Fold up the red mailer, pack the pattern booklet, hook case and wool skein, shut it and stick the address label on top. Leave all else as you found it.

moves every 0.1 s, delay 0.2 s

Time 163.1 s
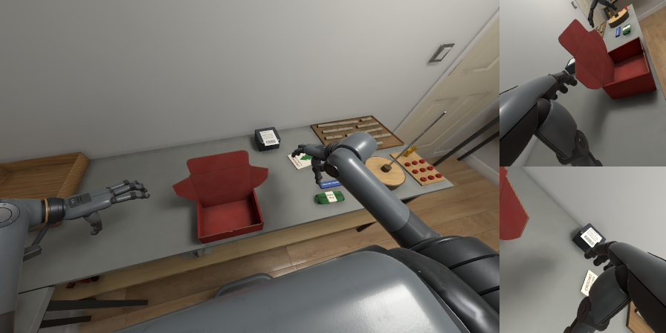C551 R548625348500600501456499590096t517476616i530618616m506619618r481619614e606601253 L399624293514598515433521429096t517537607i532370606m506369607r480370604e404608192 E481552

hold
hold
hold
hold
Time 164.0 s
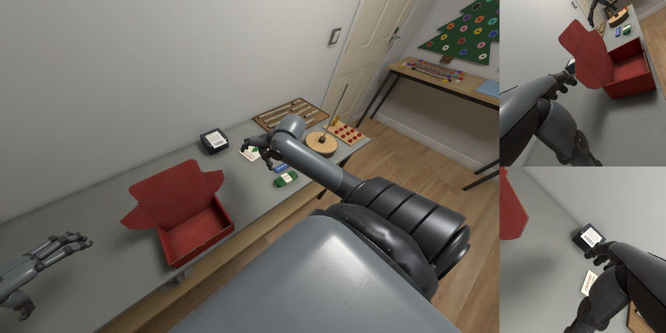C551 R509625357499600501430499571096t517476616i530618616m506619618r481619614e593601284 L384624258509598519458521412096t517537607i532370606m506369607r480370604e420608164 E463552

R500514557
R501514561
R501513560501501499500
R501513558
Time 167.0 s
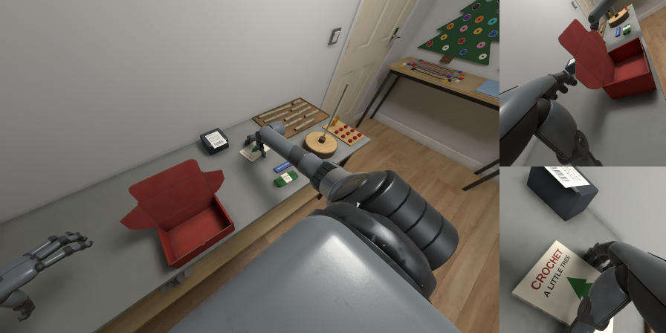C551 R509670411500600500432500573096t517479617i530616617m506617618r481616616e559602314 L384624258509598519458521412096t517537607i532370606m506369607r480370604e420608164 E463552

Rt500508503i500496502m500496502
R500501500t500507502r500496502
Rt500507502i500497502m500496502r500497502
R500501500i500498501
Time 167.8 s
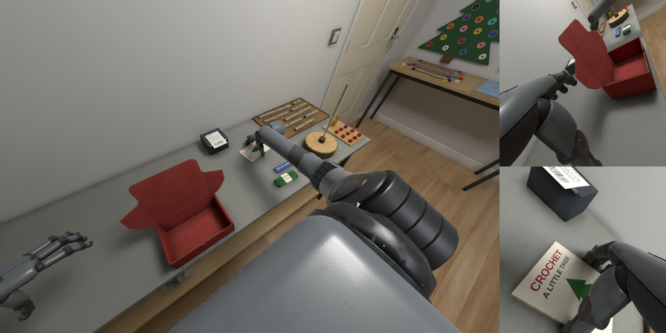C551 R509669411500600500432500573096t517488621i529609621m506614620r482610619e560602315 L384624258509598519458521412096t517537607i532370606m506369607r480370604e420608164 E463552

Rt500506501i500497501m500495501r500498501
hold
Rm500496501
Rr500498501
Rt500506502
Rr500497501
R501503499i500497501m500498501
R501503498499499500500
R501503492499496500500
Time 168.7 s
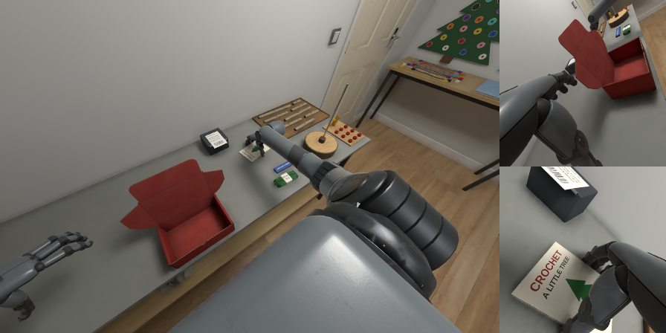C551 R508669412500600501432499573096t517489622i529608621m506611621r482608621e560602315 L384624258509598519458521412096t517537607i532370606m506369607r480370604e420608165 E463552

R501503483499492500500t500507501i500495502m500494502
R502503476499490500500t501512504i499491505m500491504
R502503472499488499500
R501504471498487499500
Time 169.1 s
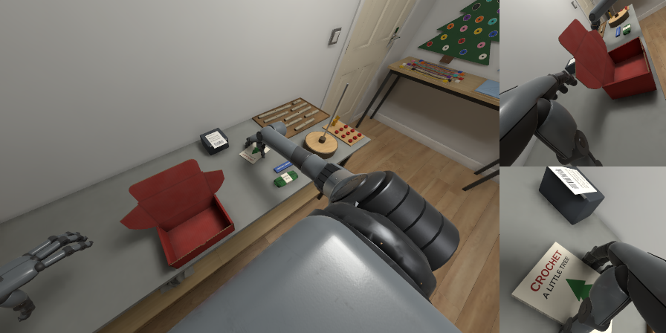C552 R509669407500600501426499568096t516490622i529607622m506610622r482608621e562603313 L384624258509598519458521412096t517537607i532370606m506369607r480370604e420608164 E463552

R501505472498487500500t501513503m500495501
R501504471498487500500
R501504470498487499500
R501504470498487499500
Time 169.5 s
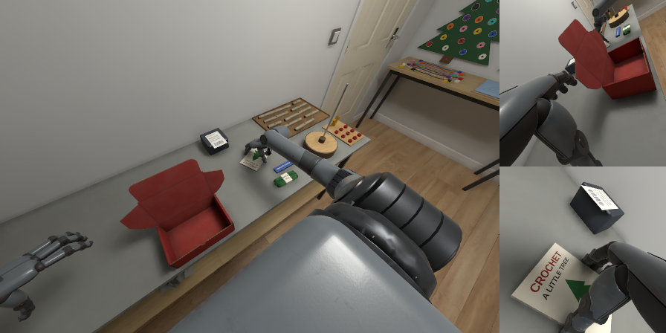C551 R509668396499600501415499553096t516490623i529607623m506608624r482608621e570603308 L384624258509598519458521412096t517537607i532370606m506369607r480370604e420608165 E463552

R501503469498486499500
R501503470498487499500
R501503472498488500500
R501503472498487500500
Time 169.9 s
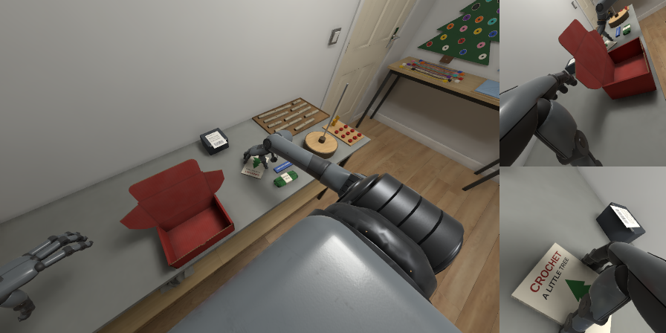C551 R509668384500600501406500535096t516491623i529607623m506608624r482608621e577602304 L384624258509598519458521412096t517537607i532370606m506369607r480370604e420608164 E463552

R501502471498487499500
R501502470498487499500
R501502470499486499500
R501502471499486499500
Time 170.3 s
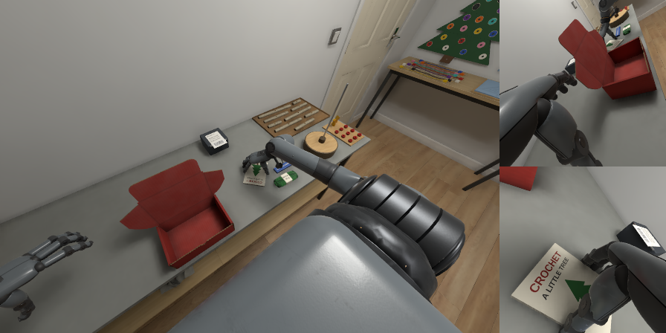C552 R509668372500600500402500518096t516491623i529607623m506608624r482608621e583601300 L384624258509598519458521412096t517537607i532370606m506369607r480370604e420608164 E463552

R501502473499488499500
R501502472498488499500t502513503m500496501r500497501
R501502471498487499500
R500502470499486500500
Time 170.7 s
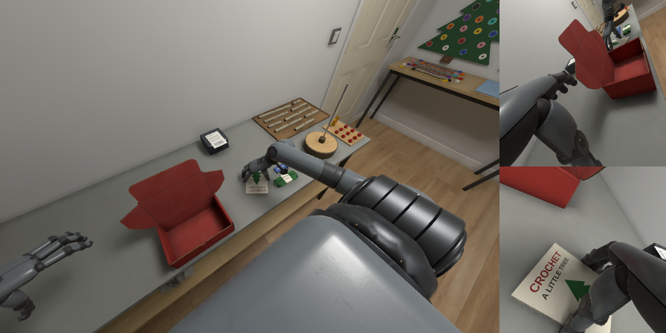C552 R509668360500600501400500499096t517491623i529607623m506608624r482608621e587599297 L384624258509598519458521412096t517537607i532370606m506369607r480370604e420608164 E463552

R501502470499486499500
R501502471499487499500
R501502472499487499500
R501502475499489499500t499513503i500491503m500497500r500497501
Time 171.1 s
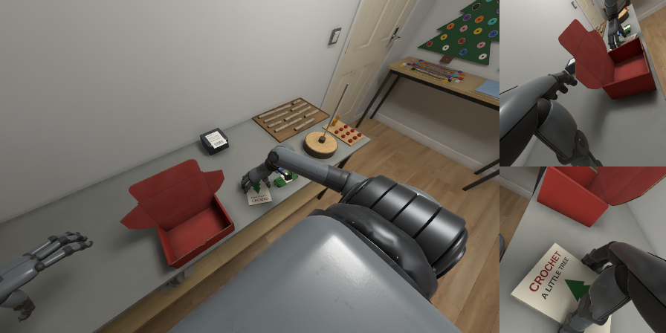C551 R509668348500600500402500479096t518490623i529607623m506608624r482607621e591598294 L384624258509598519458521412096t517537607i532370606m506369607r480370604e420608164 E463552

R501502480499491499500
R501502486499494499500
hold
Rt501514503i500493502r499498501
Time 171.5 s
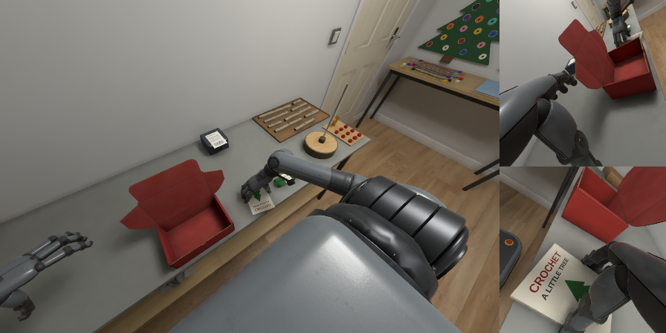C551 R509668339500600500406500465096t517490623i529606624m506607624r482607621e593596292 L384624258509598519458521412096t517537607i532370606m506369607r480370604e420608164 E463552

hold
hold
R500502496500498499500
R500502491500496499500
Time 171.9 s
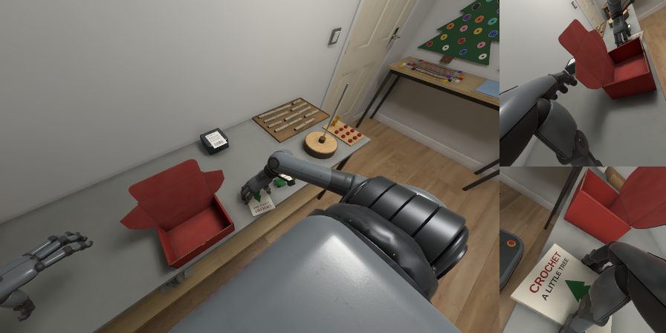C552 R509668338500600500407500464096t516490623i529606623m506608624r482607621e593596292 L384624258509598519458521412096t517537607i532370606m506369607r480370604e420608164 E463552

R501502484500493499500
R501503479499490499500i500492502r499496501
R501503476499489499500
R501503475500489499500
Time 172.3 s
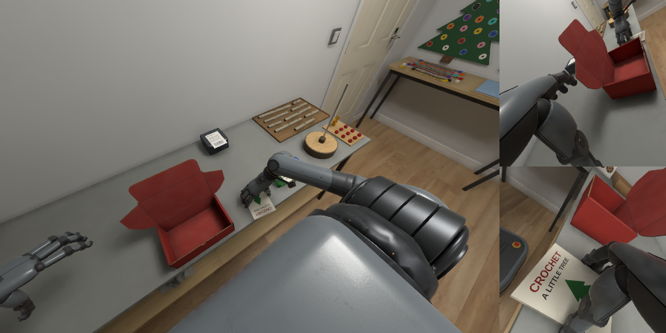C552 R509668333500600500409500458096t517490623i529606623m506608623r482607621e594595291 L384624258509598519458521412096t517537607i532370606m506369607r480370604e420608164 E463552

R501503478500490499500i500493503r499497501
R502503482499492499500
R502503487499495499500
hold
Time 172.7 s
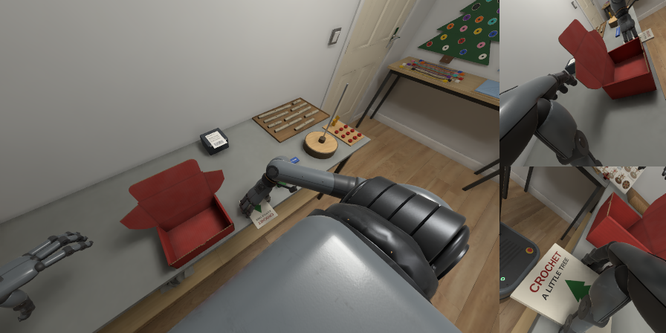C551 R509668324499600500417500445096t517490623i529606623m506607623r482607621e595594291 L384624258509598519458521412096t517537607i532370606m506369607r480370604e420608164 E463552

hold
Ri500492503r499497501
Ri500492503r499497501
R500500500500500500500t501507502i500496501m500499500r499498500
Rt500501500i500501500m500501500r500501500
Rt500499500i500501499m500501499r500501499
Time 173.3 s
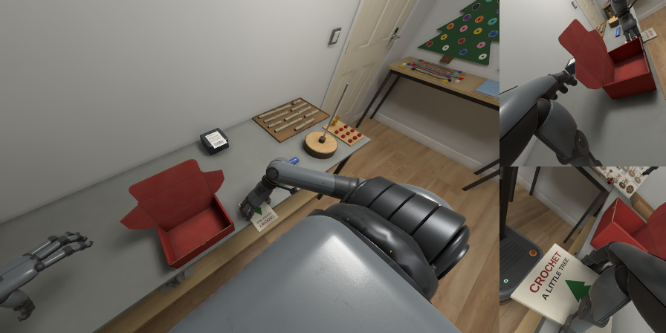C551 R509668322499600500418499443096t517490623i529606624m506607624r482607621e596594290 L384624258509598519458521412096t517537607i532370606m506369607r480370604e420608164 E463552

Rt500499500i500502499m500502499r500502499
Rt500498500i500502499m500502499r500502499
Rt500498499i500503498m500503498r500503498
Rt500492496i501507496m500508496r499507496
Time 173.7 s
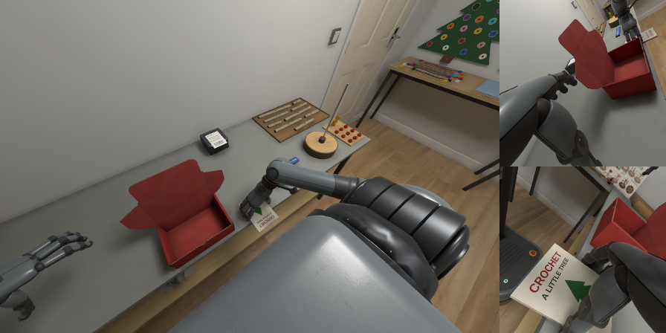C552 R509668322499600500418499443096t517488622i529608623m506609623r482608621e596594290 L384624258509598519458521412096t517537607i532370606m506369607r480370604e420608164 E463552

Rt500491496i501505497m500506497r500505497
Rt500495497i500502499m500503499r500502499
Rm500498501
Rm500498502
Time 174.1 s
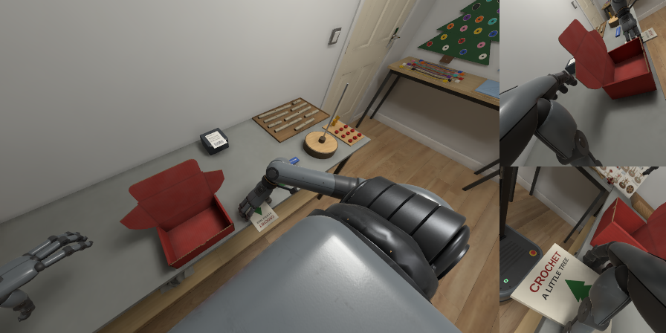C552 R509668322499600500418499443096t517481619i530613619m506616619r481614617e596594290 L384624258509598519458521412096t517537607i532370606m506369607r480370604e420608164 E463552

R501499499500499499500
R501492499
R500479499500500499500
R499473499
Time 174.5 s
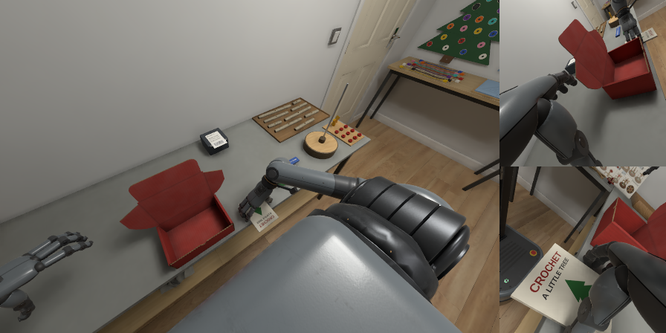C552 R509668322500600500418500442096t517480618i530613620m506614621r481614617e596594290 L384624258509598519458521412096t517537607i532370606m506369607r480370604e420608164 E463552

R499476500
R500484500
R500494500
hold
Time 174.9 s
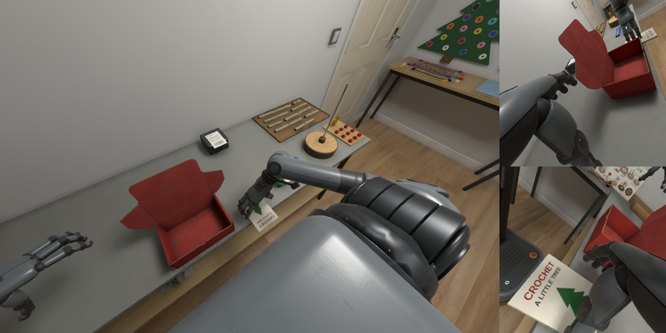C551 R509658322501600500418501442096t517480618i530613620m506614621r481614617e598590291 L384624258509598519458521412096t517537607i532370606m506369607r480370604e420608164 E463552

hold
hold
B496500500
B486500500
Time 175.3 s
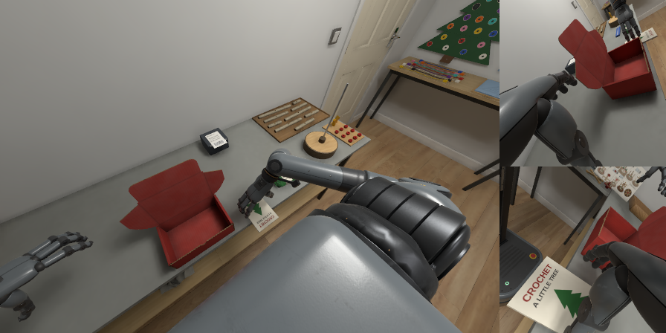C552 R509657322501600500418501442096t517480618i530613620m506614621r481614617e599589292 L384624258509598519458521412096t517537607i532370606m506369607r480370604e420608164 E463552

B471500500
B457500500
B448500500
B444500500
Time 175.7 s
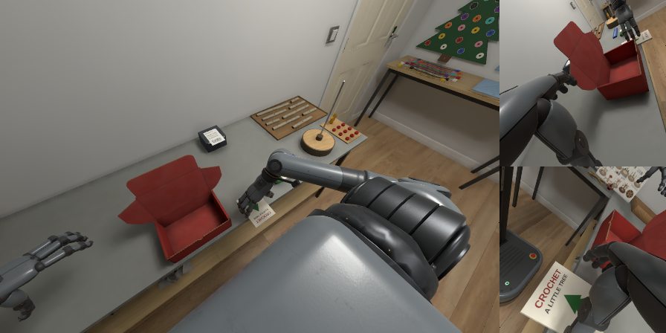C552 R510657321501600499418501442096t517480618i530613620m506614621r481614617e598589292 L384624258509598518458520412096t517537607i532370606m506369607r480370604e420607165 E463552

B445500500
B450500499
B459500499
B472500500
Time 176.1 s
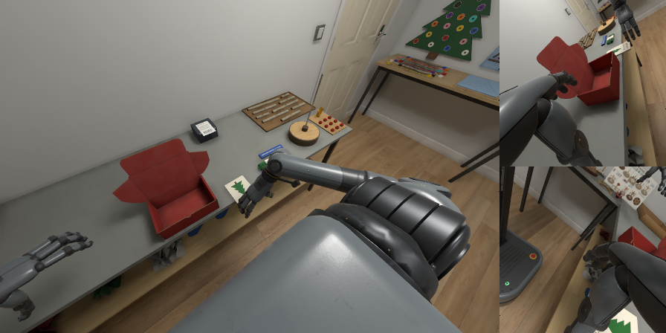C551 R509657322501600500418501442096t517480618i530613620m506614621r481614617e596589295 L383623258509598519458521412096t517537607i532370606m506369607r480370604e418608167 E463552

B487500500
hold
hold
hold
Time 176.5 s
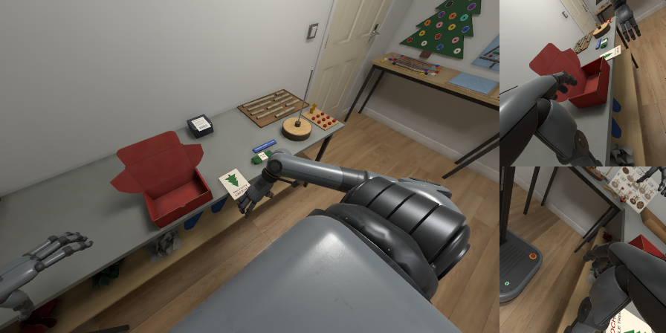C551 R509656323500600500418501442096t517480618i530613620m506614621r481614617e598589293 L383623259509598519458521412096t517537607i532370606m506369607r480370604e419608166 E463552

hold
hold
hold
hold
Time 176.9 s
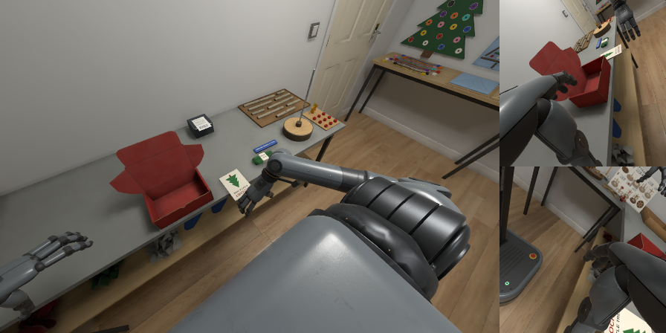C551 R509657322501600500418501442096t517480618i530613620m506614621r481614617e598589292 L384624258509598519458521412096t517537607i532370606m506369607r480370604e420608164 E463552

hold
hold
R499500500506495499500t500501501i500498501m500497501r500498501
R498501501513489498500t500504503i499495503m500494503r501494503
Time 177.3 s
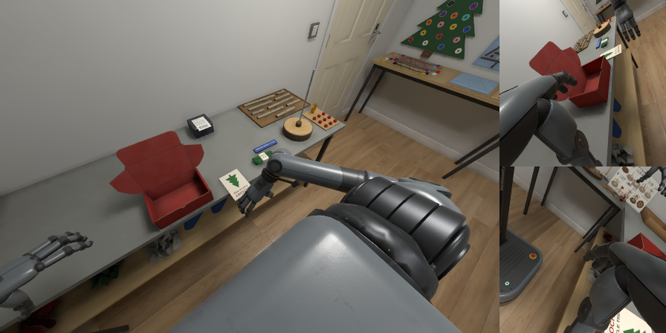C552 R509657322501600500418501442096t517480618i530613620m506614621r481614617e599589291 L384624258509598519458521412096t517537607i532370606m506369607r480370604e420608164 E463552

R497502502519483497500t500505503
R496503502524478497500t500508503i499494503m500493502r501493502
R495503503528476496500t500508503i499495502
R496503503529475496500t500508502i499493502m500493500r501494501
